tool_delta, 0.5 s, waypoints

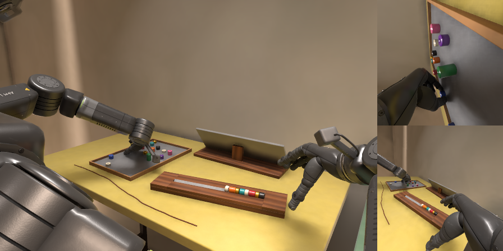R 212 273 534, -46 81 36, 12 -35 93, 96, tips 15 -12 123, 21 106 124, 4 106 125, -13 107 122, -28 104 102. L -234 390 1023, -71 60 37, -46 0 -89, 6, tips 15 -31 125, 15 -61 127, 6 -44 74, -10 -40 66, -22 -39 59. Base. Camera 407, 0 27 96, 100 0 0

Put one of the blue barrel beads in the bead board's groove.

R500500500 L475503470500503500494t501497499i501505498m500500497r500500497l500500498 B500500500
